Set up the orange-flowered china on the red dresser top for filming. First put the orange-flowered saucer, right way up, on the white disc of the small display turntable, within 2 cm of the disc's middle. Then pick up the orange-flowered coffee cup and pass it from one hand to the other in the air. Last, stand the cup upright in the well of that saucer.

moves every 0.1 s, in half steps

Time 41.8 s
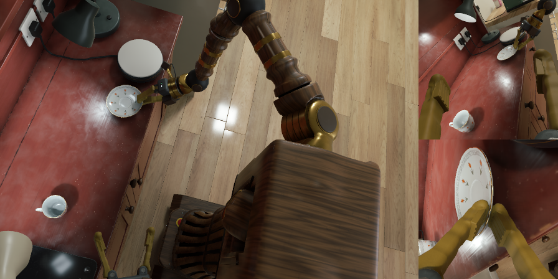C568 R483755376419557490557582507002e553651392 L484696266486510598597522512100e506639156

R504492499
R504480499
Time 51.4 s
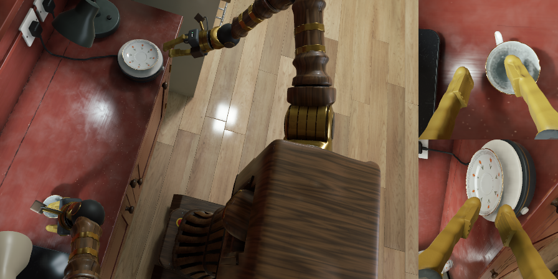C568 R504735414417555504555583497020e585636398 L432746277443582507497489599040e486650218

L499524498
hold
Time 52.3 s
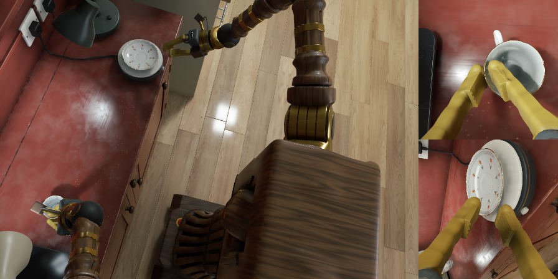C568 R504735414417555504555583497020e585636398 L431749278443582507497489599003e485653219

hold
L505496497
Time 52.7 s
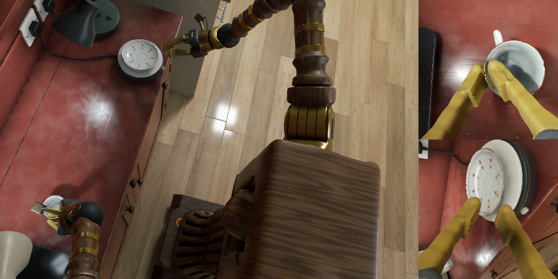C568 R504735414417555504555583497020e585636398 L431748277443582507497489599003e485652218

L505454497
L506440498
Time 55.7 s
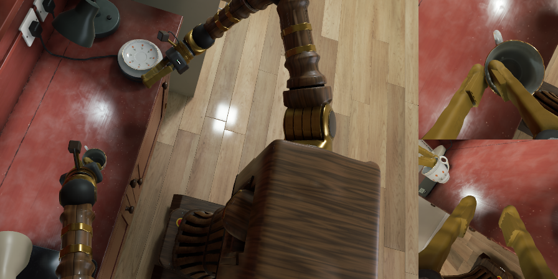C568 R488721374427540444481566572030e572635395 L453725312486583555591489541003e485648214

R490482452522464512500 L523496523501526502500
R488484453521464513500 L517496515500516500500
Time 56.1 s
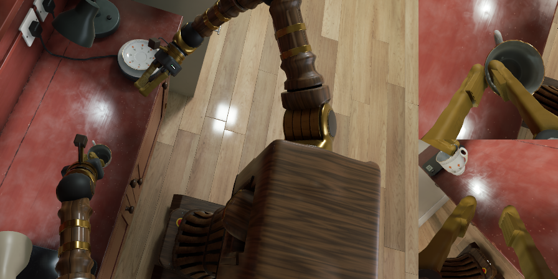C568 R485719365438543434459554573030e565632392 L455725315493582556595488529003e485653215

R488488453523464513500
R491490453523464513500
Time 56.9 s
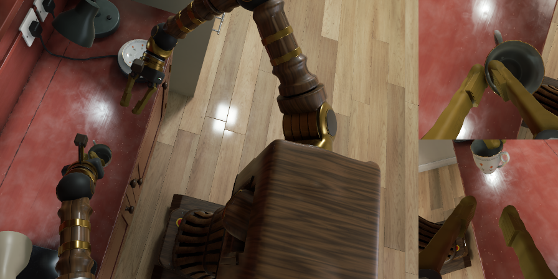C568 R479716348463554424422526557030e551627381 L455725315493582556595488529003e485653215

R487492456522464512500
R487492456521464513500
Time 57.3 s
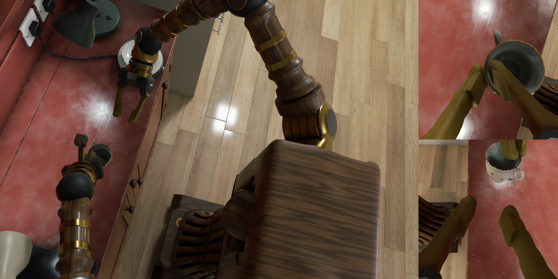C568 R476715340476562425409513540030e544624374 L455725315493582556595488529003e485653215

R489490455522464514500
R489490455522464514500
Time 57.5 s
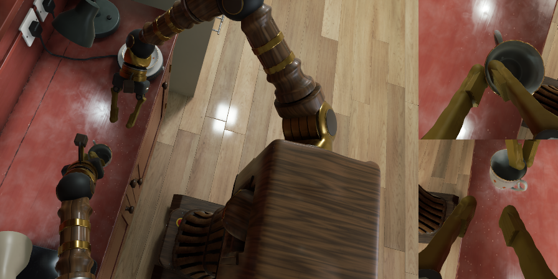C568 R475715336482566427405506530030e541622370 L455725315493582556595488529003e485653215

R487492456521464513500
R486492457522464512500
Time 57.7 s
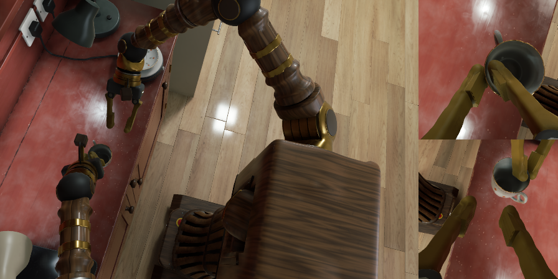C568 R473714332487570430402501519030e538621365 L455725315493582556595488529003e485653215

R487492456522464512500
R487492456522464514500
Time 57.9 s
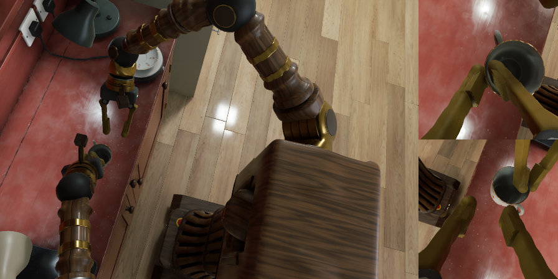C568 R471714329493575434400497507030e535619360 L455725315493582556595488529003e485653215

R489492459519466514500
R491494468517472511500
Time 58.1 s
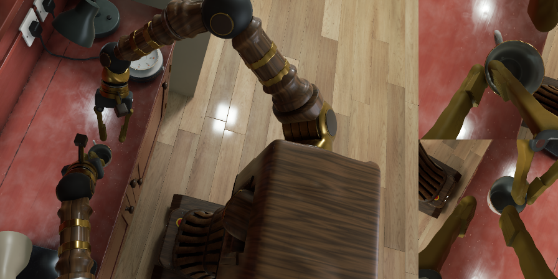C568 R470713325496578438400492496030e533618355 L455725315493582556595488529003e485653215

R493494476513480508500
R498496482509486506500
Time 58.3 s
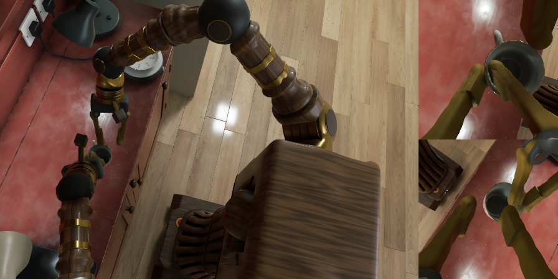C568 R469713322499581441401490488030e532617351 L455725315493582556595488529003e485653215

R501496490
hold
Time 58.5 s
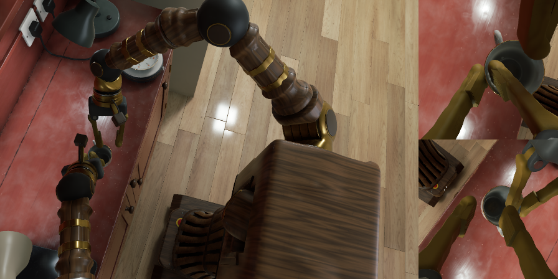C568 R469713321500582443402489484030e532617350 L455725315493582556595488529003e485653215

hold
R504498499500500500500
hold
R504500499
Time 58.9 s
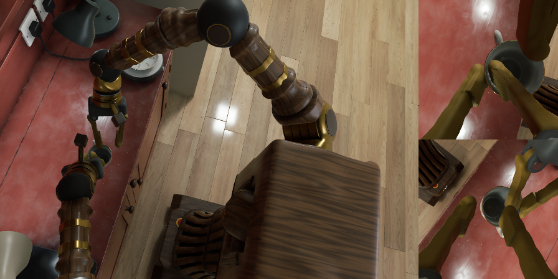C568 R469712321500582443402489484030e532617350 L455725315493582556595488529003e485653215

R505508497
R504518492
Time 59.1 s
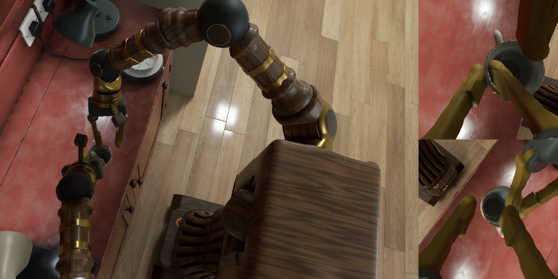C568 R469713321500582443402489484030e531617350 L455725315493582556595488529003e485653215

R506534487
R506544484501502497500
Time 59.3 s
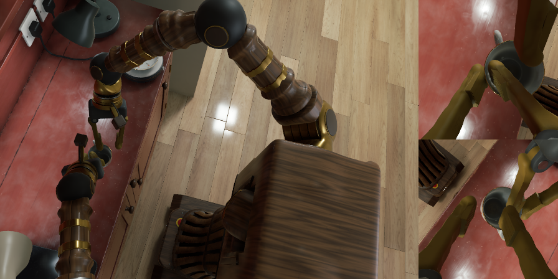C568 R469716320500582443402489484030e530619350 L455725315493582556595488529003e485653215

R508546483
R506540484
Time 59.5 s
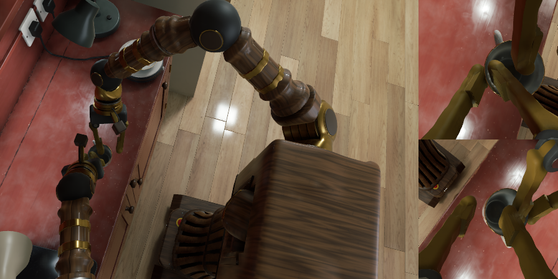C568 R469720318501582443402490485030e528621349 L455725315493582556595488529003e485653215

R506530487
R503520491
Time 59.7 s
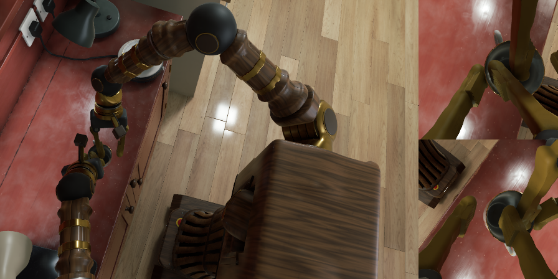C568 R469723317501582443402490485030e527623349 L455725315493582556595488529003e485653215

R504510495
hold
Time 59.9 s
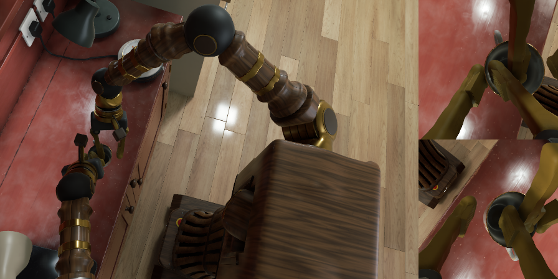C568 R469725317501582443402490485030e526624349 L455725315493582556595488529003e485653215

hold
R504498499500500500470
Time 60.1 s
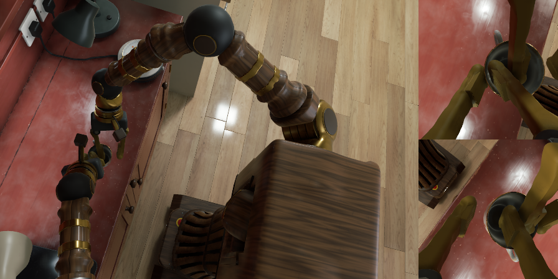C568 R469725317501582443402490485030e526624349 L455725315493582556595488529003e485653215

hold
hold
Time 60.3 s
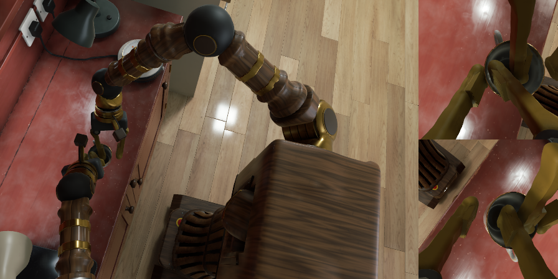C568 R469725317501582443402490485018e526624349 L455725315493582556595488529003e485653215

hold
hold
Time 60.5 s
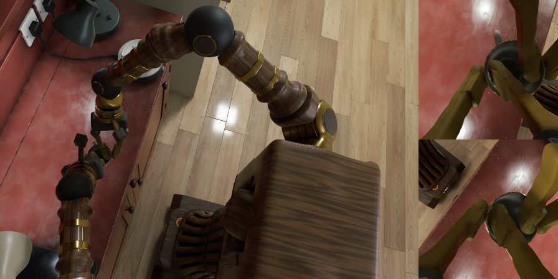C568 R469725317501582443402490485003e526624349 L455725315493582556595488529003e485653215

hold
hold
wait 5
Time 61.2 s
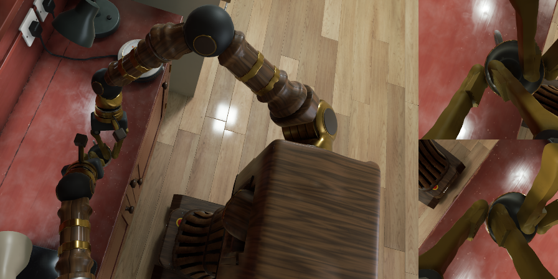C568 R469725317501582443402490485003e526624349 L455725315493582556595488529003e485653215

L506498498499500503520
hold
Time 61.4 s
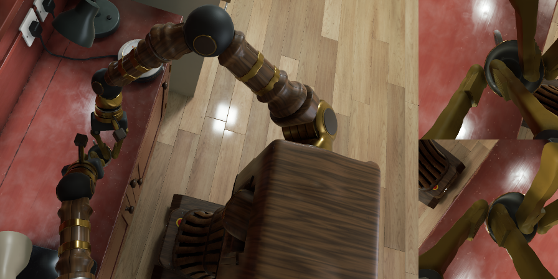C568 R469725317501582443402490485003e526624349 L455725315493582556595489529013e485653215

hold
hold
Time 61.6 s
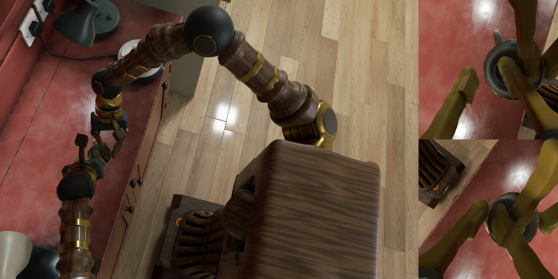C568 R469725317501582443402490485003e526624349 L455725315493582556595489529026e485653215

L505490497500500500500
L506480494
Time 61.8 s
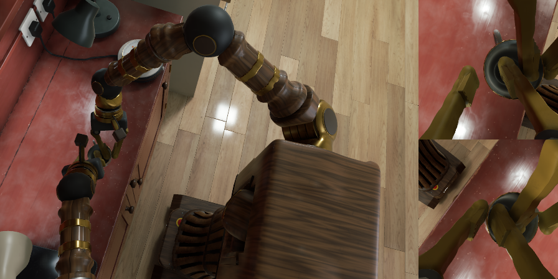C568 R469725317501582443402491485003e526624349 L455724315493582556595489529026e485653215

L506466484
R504498499 L508452473
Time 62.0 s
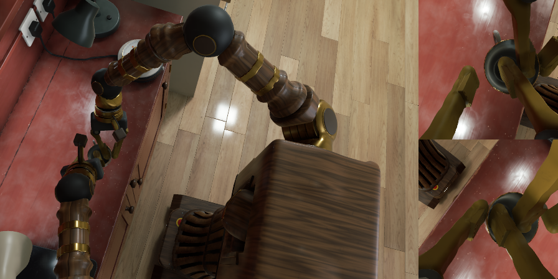C568 R469725317501582443402491485003e526624349 L455722314493582556595489529026e485651214

L511446455
L513448433
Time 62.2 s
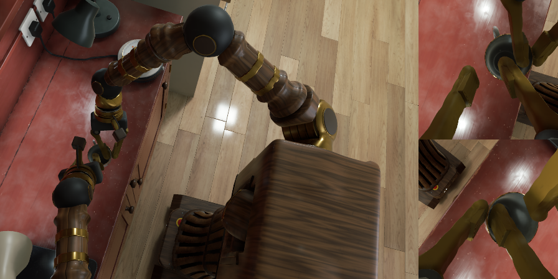C568 R469725317501582443402491485003e526624349 L456716310493582556595489529026e485648210

L513456426
R504498499 L512466432
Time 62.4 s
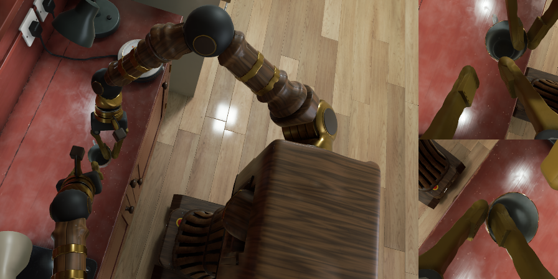C568 R469725317501582443402491485003e526624349 L457713303493582557595489529026e486645203

L511478452
L507488474
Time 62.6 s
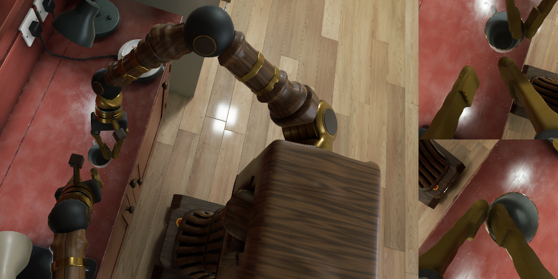C568 R469725317501582443402491485003e526624349 L457711299493582557595489529026e486643198

hold
hold
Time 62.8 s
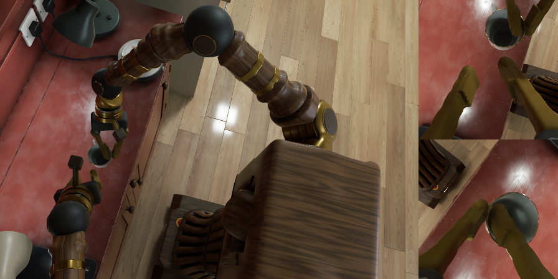C568 R469725317501582443402491485003e526624349 L457711298493582556595489529026e487643197

hold
R507498510501504502500
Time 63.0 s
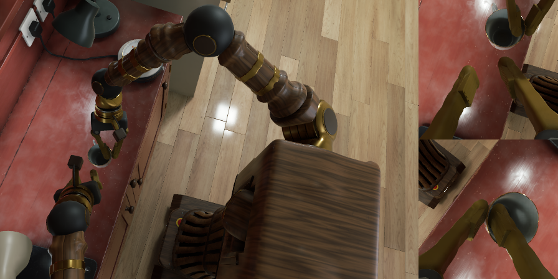C568 R469725317501582443402490485003e526624349 L457711298493582556595489529026e487643197

R508498523501510502500
R510500548501520502500
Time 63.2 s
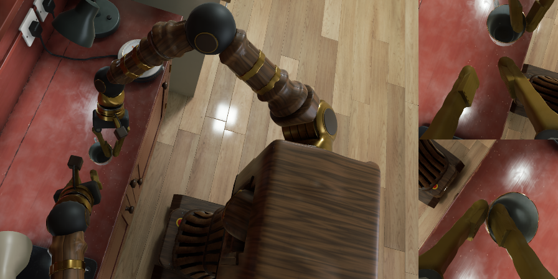C568 R470725319498583444401490488003e527624350 L457711298493582556595489529026e487643197

R514500568498530501500
R517500587500536500500
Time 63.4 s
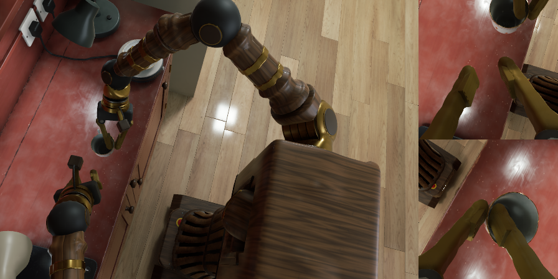C568 R470725326493582444401490498003e529623354 L457711298493582556595489529026e487643197

R519500598500540500500
R519500600501542502500
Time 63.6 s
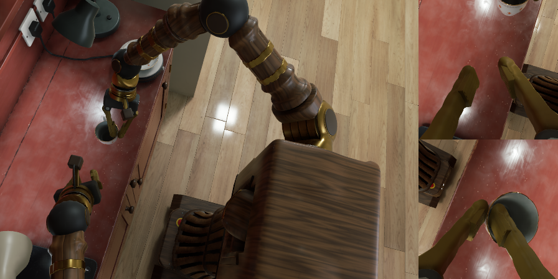C568 R472725335486582445401490511003e533622359 L457711298493582556595489529026e487643197

R520502602501542502500
R520502602500542500500
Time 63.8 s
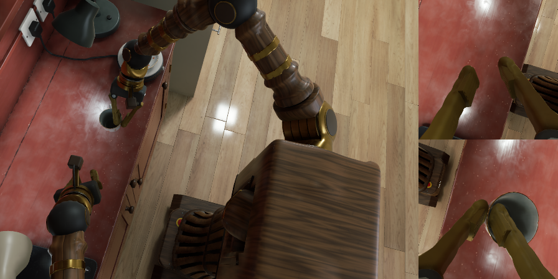C568 R473726341480582447403489520003e537621364 L457711298493582556595489529026e487643197

R521502604502542499500
R520500602502542499500
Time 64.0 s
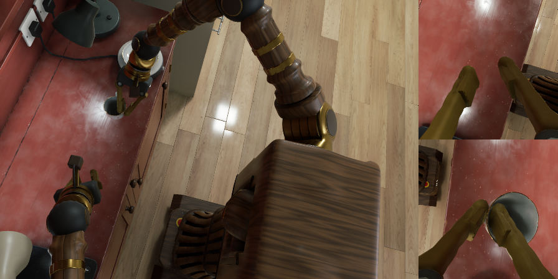C568 R475726353472582451407490536003e541621369 L457711298493582556595489529026e487643197

R520500602503544501500
R521500604501544502500
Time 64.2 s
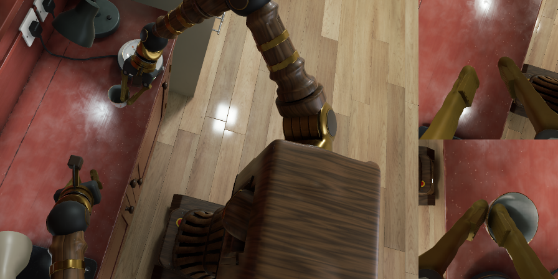C568 R476726362465583456413489548003e545621373 L457711298493582556595489529026e487643197

R521502604501542502500
R521502604500542500500
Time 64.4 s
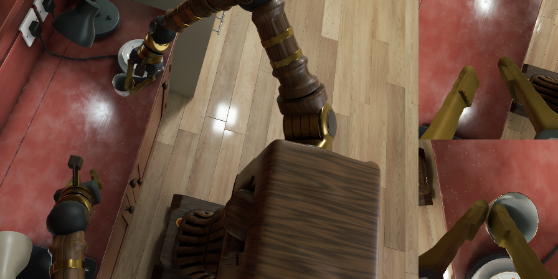C568 R478727372459582460420489559003e549621376 L457711298493582556595489529026e487643197

R521500604502542499500
R522502601503542501500
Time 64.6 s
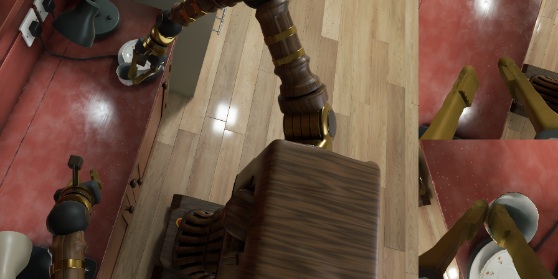C568 R480727381455583466429490569003e553622379 L457711298493582556595489529026e487643197

R520504599503538501500
R520508595501536502500
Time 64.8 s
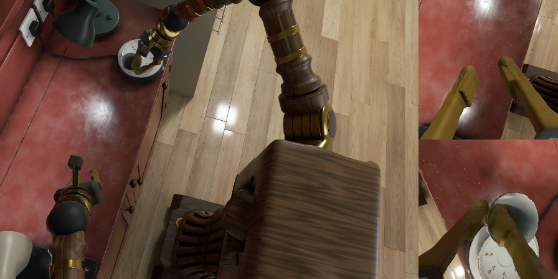C568 R481728390451582472437489577003e555623381 L457711298493582556595489529026e487643197

R519510590501534502500
R518512582503532501500
